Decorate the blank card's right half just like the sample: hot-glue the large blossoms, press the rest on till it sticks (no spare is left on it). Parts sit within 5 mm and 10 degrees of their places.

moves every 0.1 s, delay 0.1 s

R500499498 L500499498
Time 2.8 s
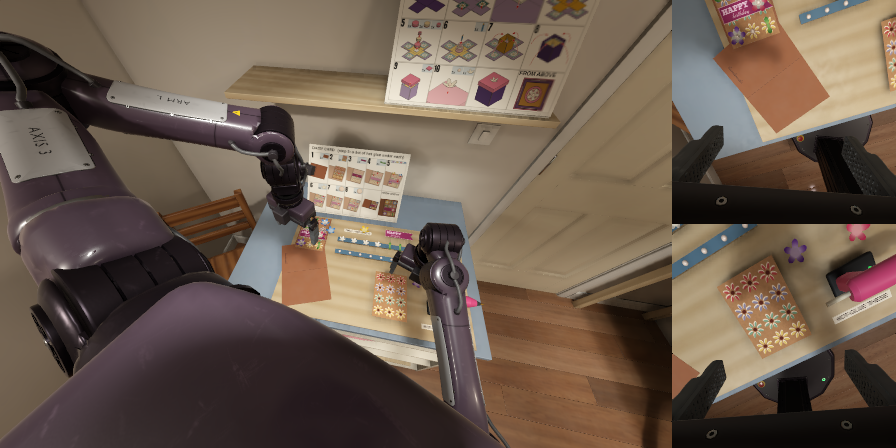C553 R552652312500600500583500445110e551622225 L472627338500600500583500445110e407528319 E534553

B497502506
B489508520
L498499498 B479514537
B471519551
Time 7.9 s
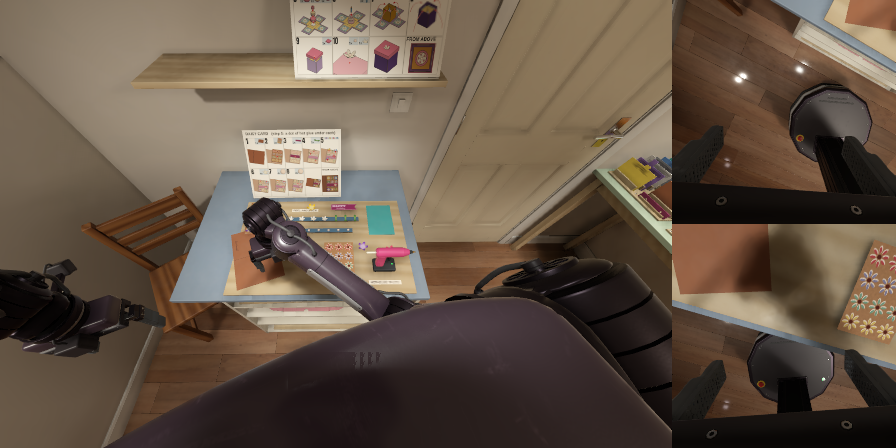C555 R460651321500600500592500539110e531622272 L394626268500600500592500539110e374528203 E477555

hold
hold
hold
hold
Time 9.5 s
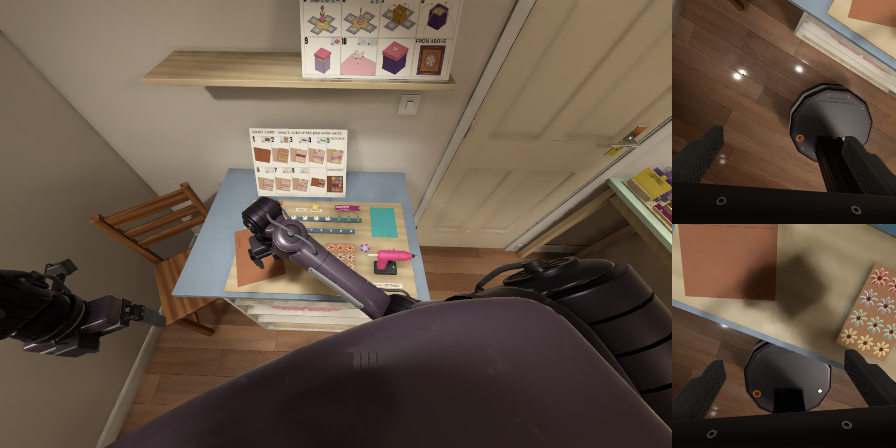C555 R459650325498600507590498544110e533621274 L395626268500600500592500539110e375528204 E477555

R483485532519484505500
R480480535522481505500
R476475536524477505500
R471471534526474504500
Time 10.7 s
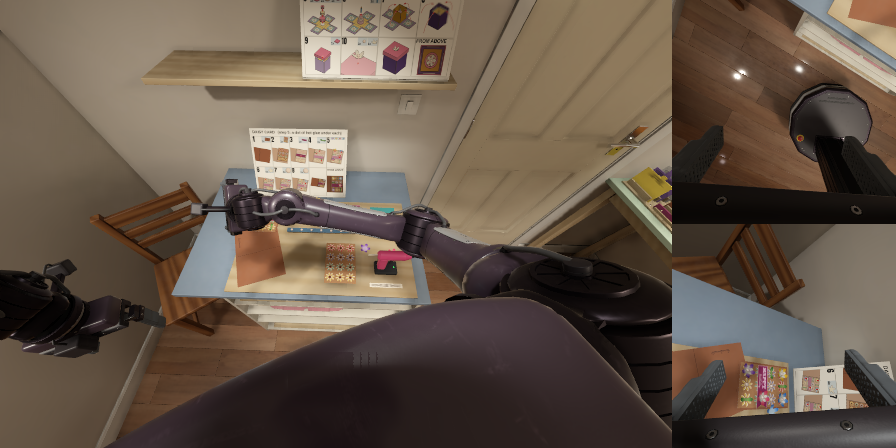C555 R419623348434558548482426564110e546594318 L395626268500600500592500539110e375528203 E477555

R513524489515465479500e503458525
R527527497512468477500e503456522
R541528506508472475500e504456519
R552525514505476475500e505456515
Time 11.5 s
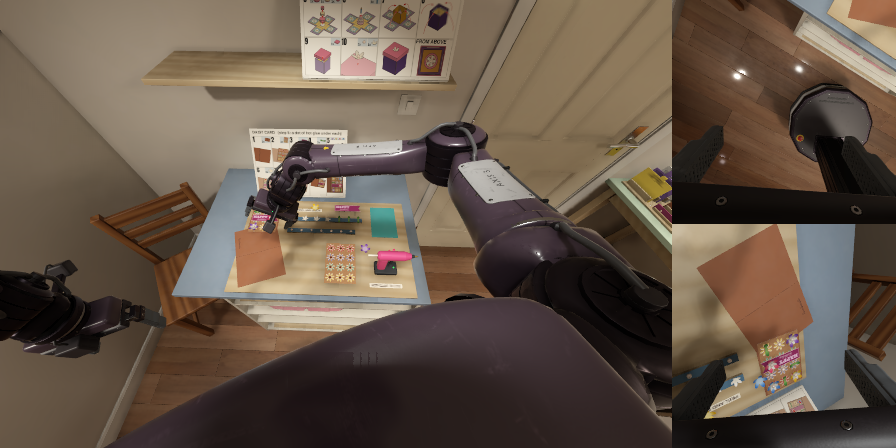C555 R449642353456588516411455503110e552562331 L395627268500600500592500539110e375528203 E477555

R569492522495496481500e507467500
R564489519495499484500e505471499
R558487515495500486500e505474498
R551485512495501488500e503479498
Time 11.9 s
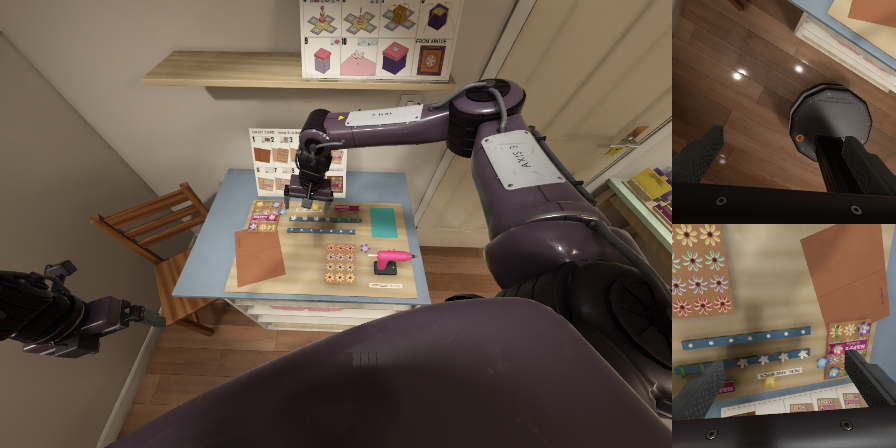C555 R478640363482598508402482498110e556546332 L395627268500600500592500539110e375528203 E477555

R543485509496502490500e502483498
R534487505496502493500e501487498
R525490503497502495500e501490498
R516493502498501496500
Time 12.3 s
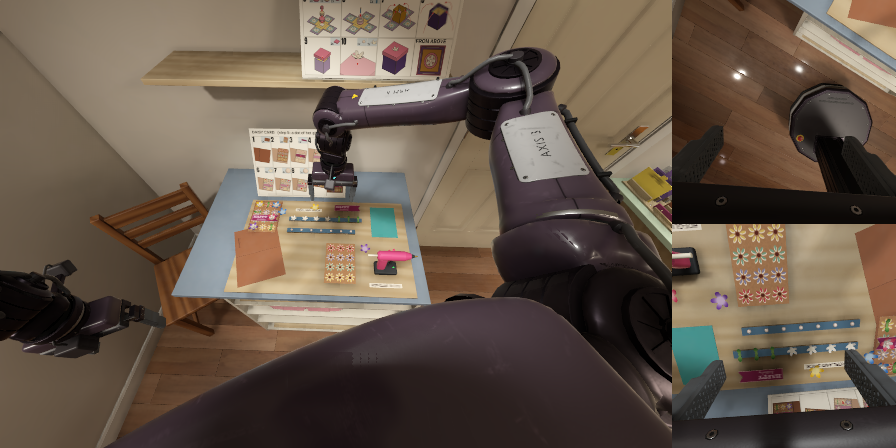C555 R498633368498600501400498501110e560537330 L395626268500600500592500539110e375528202 E477555

R508496500
hold
hold
hold
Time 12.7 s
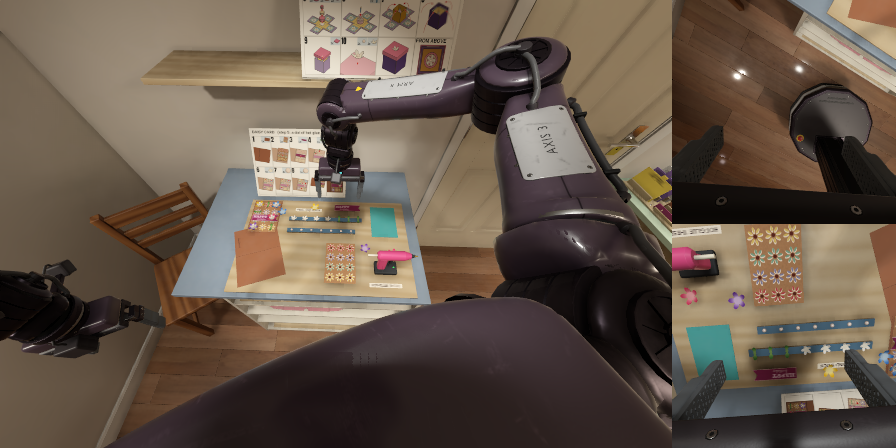C555 R501632368500600500400500502110e560536330 L395626268500600500592500539110e375528202 E477555

hold
R502499499
R503499498
hold
hold
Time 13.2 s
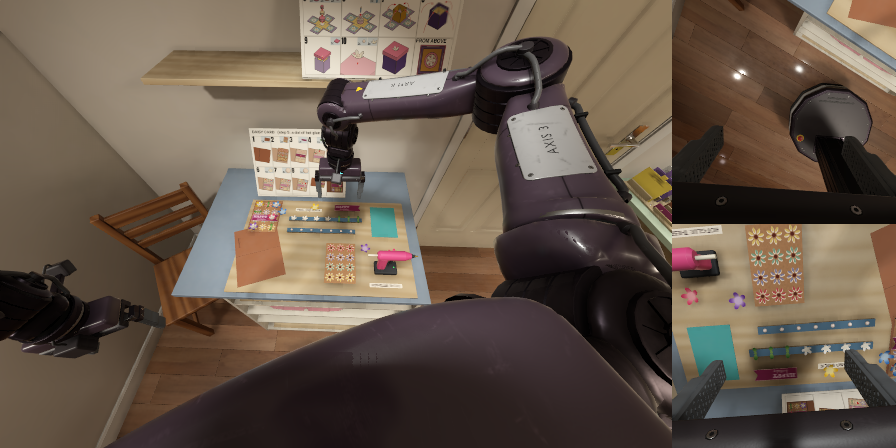C555 R502632368500600500400500502110e560536330 L395626268500600500592500539110e375528202 E477555

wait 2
L500499499500499500500
L499499499501498499500
L498500498501496498500
L497501498502494498500
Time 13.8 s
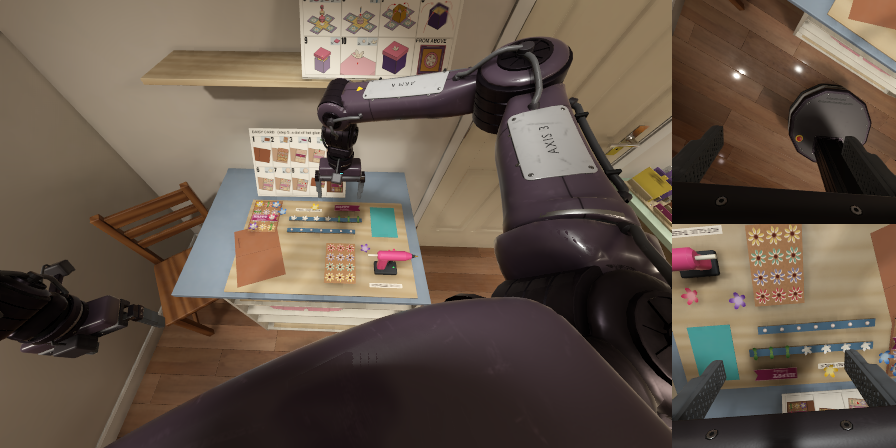C555 R502632368500600500400500502110e560536330 L394626268501600500592499540110e375529201 E477555

L497502498502493497500e499505491
L496502499503491496500
L497503500503490495500e500510490
L499505500503489494500
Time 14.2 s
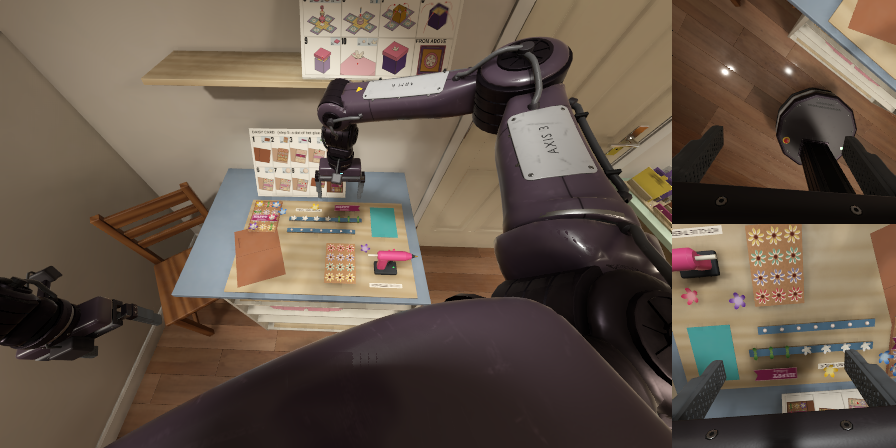C555 R502632368500600500400500502110e560536330 L392627268505600504586493550110e375534196 E477555

L501506501504489493500e500519487
L504507503504489491500e500523488
L508509506504489490500e500526491
L512511508504489488500e502529492
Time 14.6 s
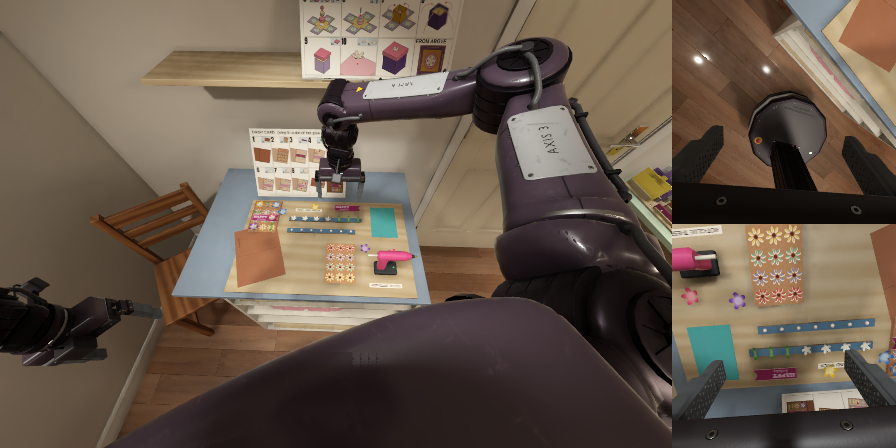C555 R502632368500600500400500502110e560536330 L393631270518598513573479564110e375548189 E477555

L518511512505490487500e503534496
L524511516505491486500e503537501
L531510521504493485500e504542506
L539509526504496484500e505547514
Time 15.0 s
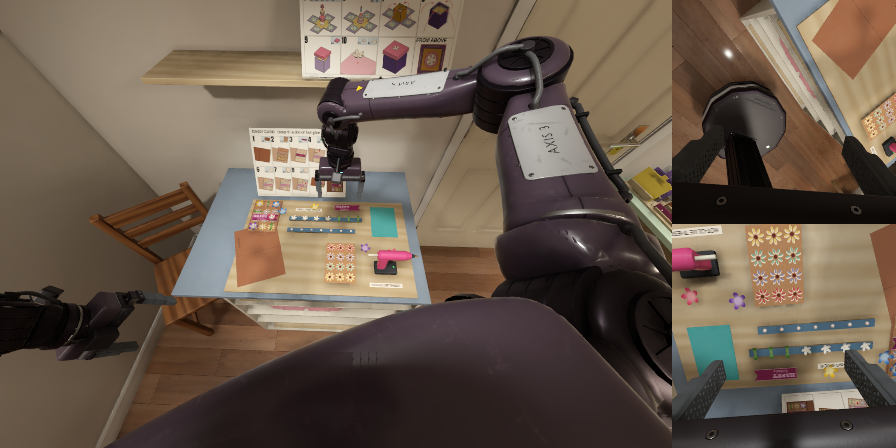C555 R502632368500600500400500502110e560536330 L401637278535591523557460572110e376563189 E477555

L545506531504498484500e506547523
L551503535504501485500e507543531
L558499537503504486500e508540539
L563494537503506486500e509534546
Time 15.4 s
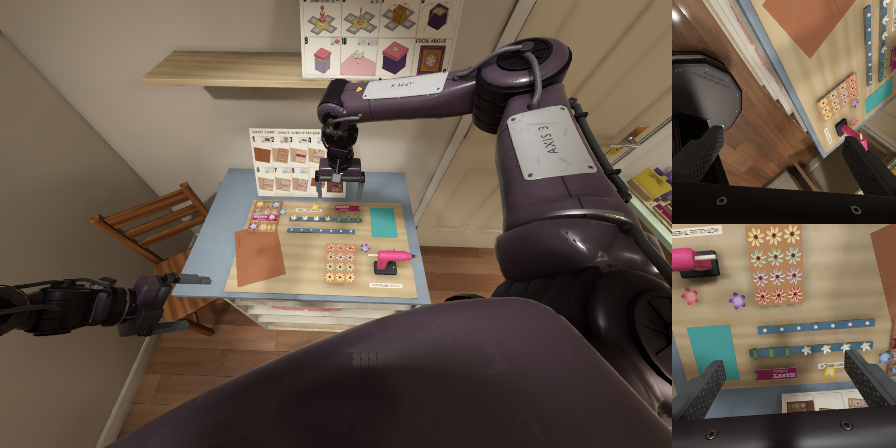C555 R502632368500600500400500502110e560536330 L422639292555579528544444570110e379582202 E477555

L567489535502508488500e511528550
L570485531502511490500e513521556
L572483527502513493500e515513560
L571482521502515496500e517505562
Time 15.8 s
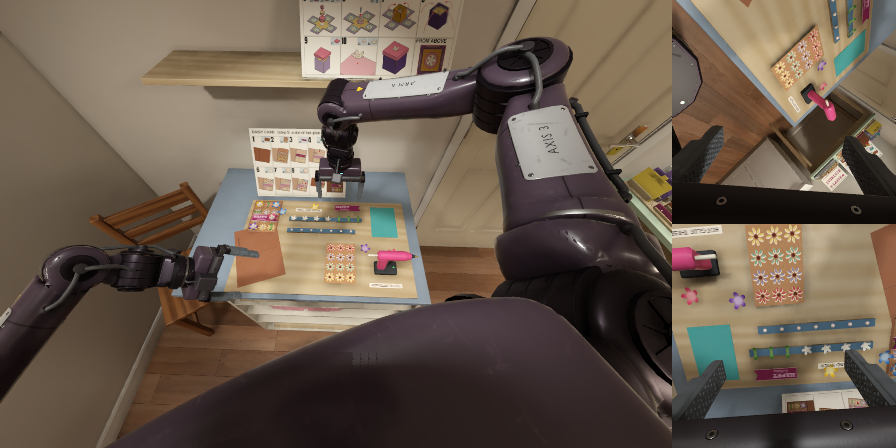C555 R502632368500600500400500502110e560536330 L448635306570568522543436563110e383590218 E477555

L569481515501516498500e520497563
L565482509501516501500e522490562
L560485503502517505500e524483559
L554490498502517508500e526476556
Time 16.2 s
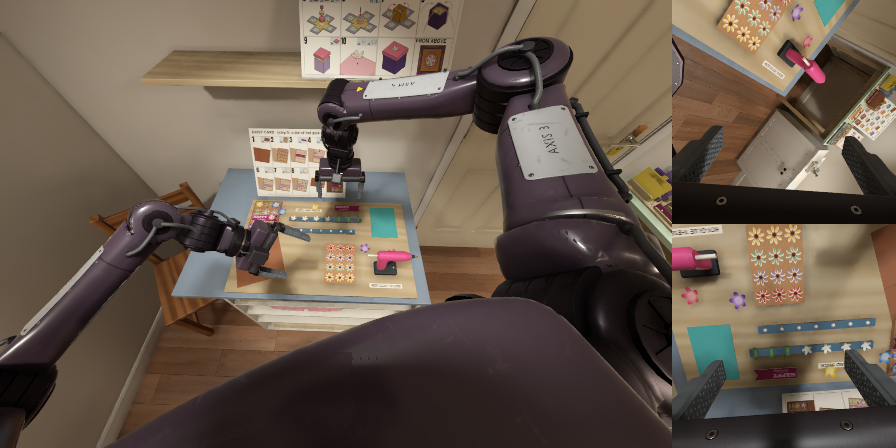C555 R502632368500600500400500502110e560536329 L478628314575566505555433551110e391589245 E477555

L547493495503516510500e528471551
L539497494503515512500e530468546
L530501493503514514500e531465540
L522504493504512515500e531464534
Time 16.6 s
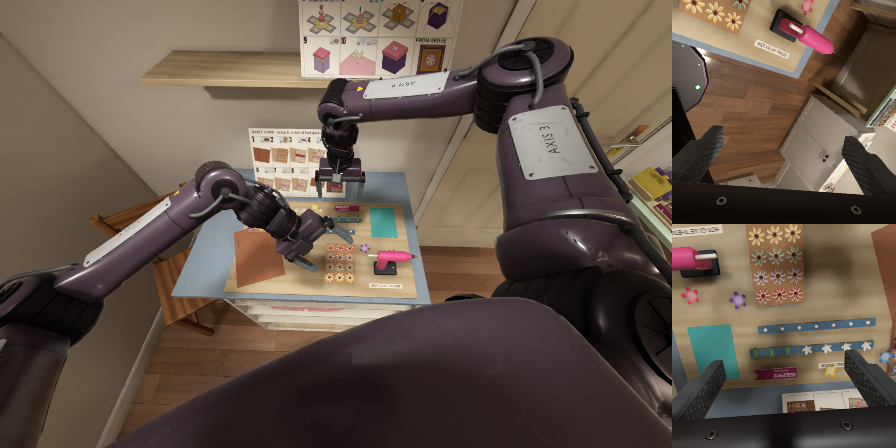C555 R502632367500600500400500502110e560536329 L501625312561578488577444530110e406573272 E477555

L514505495505511516500e531464528
L507507497506510517500e531464523
L502507500506508516500e531466519
L498507502506506516500e529470513
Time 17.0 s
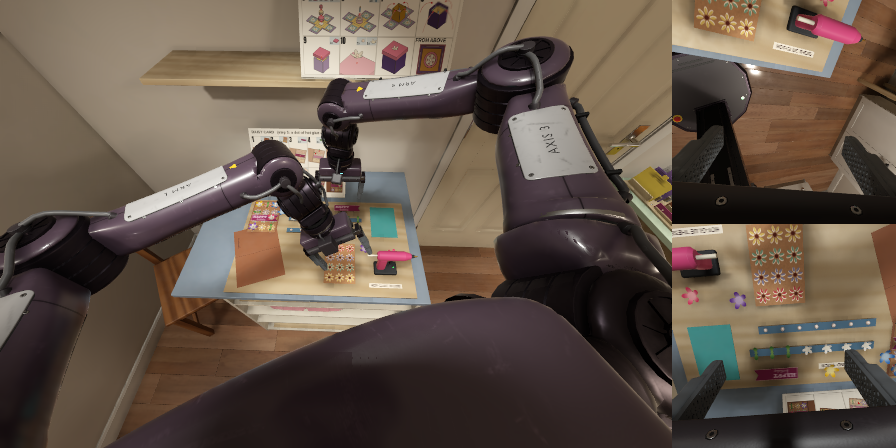C555 R501632367500600500400500502110e560536329 L506628311541590486591461514110e416561281 E477555

L495506503506506515500e528473510
L492505505506505514500e525473508
L491503506506503513500e524476505
L491502506506503511500e519480503
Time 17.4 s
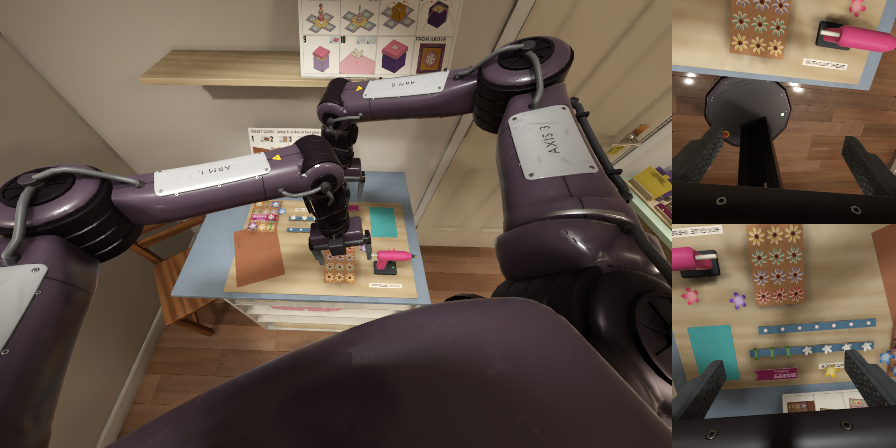C555 R501632367500600500400500502110e560536329 L504631313518598491598483503110e428548286 E477555

L491502505505503509500e517487502
L492500505504502507500e513490501
L494499503503501505500e510491500
L496500501502500503500
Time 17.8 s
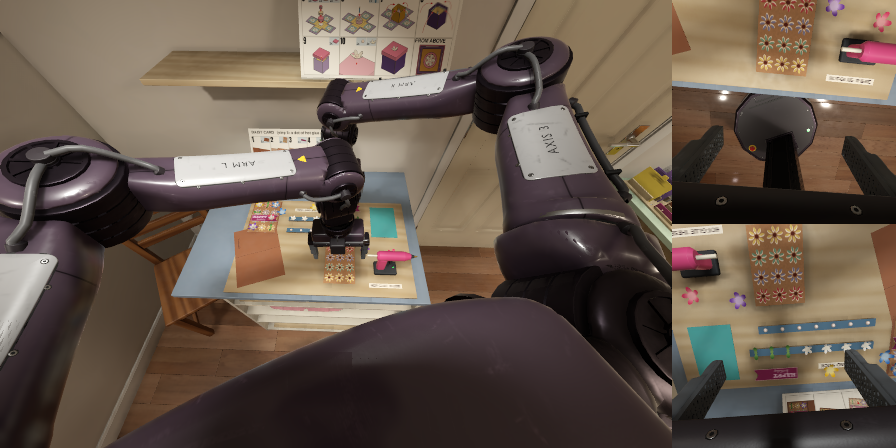C555 R501632367500600500400500502110e559536329 L500632317502600499600498498110e436541286 E477555

hold
hold
L499499498
hold
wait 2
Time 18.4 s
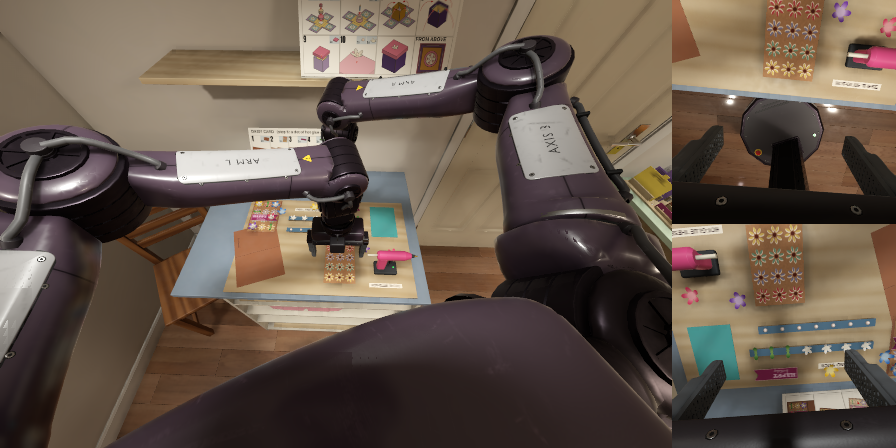C555 R501631367500600500400500502110e560536329 L500631317500600500600500498110e436540286 E477555

hold
L499499497
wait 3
R499500498 L500500498
R499504498 L500504498
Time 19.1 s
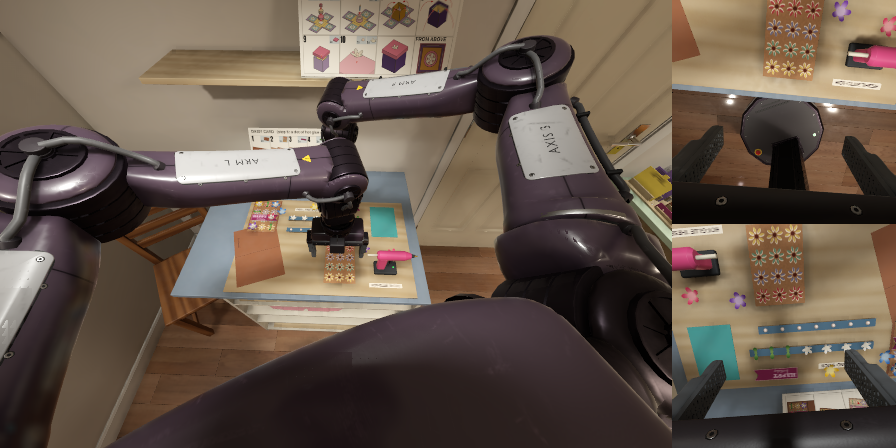C555 R501631367500600500400500502110e560536329 L500631317500600500600500498110e436540286 E477555

R500510498e497511501 L499510498e502511501
R500515498e497517501 L499515499e502517500
R500519499e497521501 L499519499e502521500
R499522499e496522501 L499523499e502522501
